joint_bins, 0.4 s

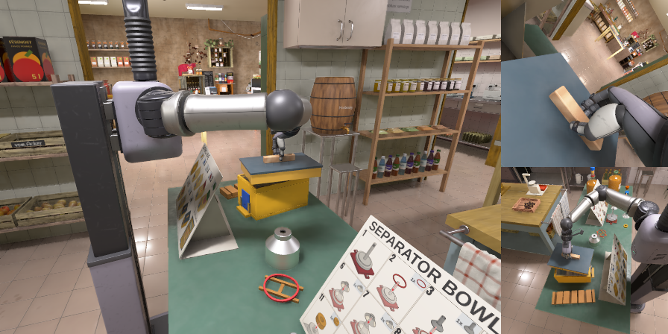R joints 95 41 78 97 -64 -52 -41, 480 -7 216, -1 -1 -100, 6 100 -1, 17, tips 13 24 104, 17 53 105, 3 53 105, -11 51 102. Torso joints 830. Base. Camera 3 -819 517, 38 86 -34, 91 -41 -1

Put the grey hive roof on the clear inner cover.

120 111 130 114 135 122 106 5 127 128 128 128 128 128 128 128 128 128 128 128 128 128 128 128
